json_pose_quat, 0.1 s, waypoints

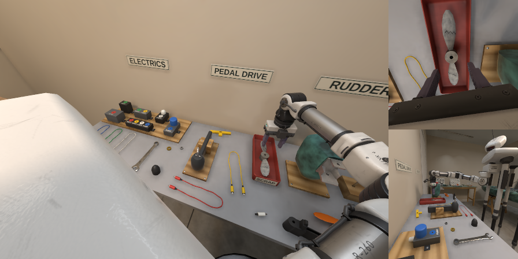R 824 97 118, 0 -1 -100, 54 -84 1, 62. Base. Camera 233 57 601, 57 51 -64, 67 -74 0
{"arm": {"position": [0.824, 0.097, 0.118], "rotation": [0.004, 0.959, 0.282, -0.002], "gripper": 0.062}, "base": [0.000, 0.000, 0.000]}

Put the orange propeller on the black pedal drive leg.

{"arm": {"position": [0.821, 0.083, 0.168], "rotation": [0.004, 0.939, 0.344, -0.002]}}
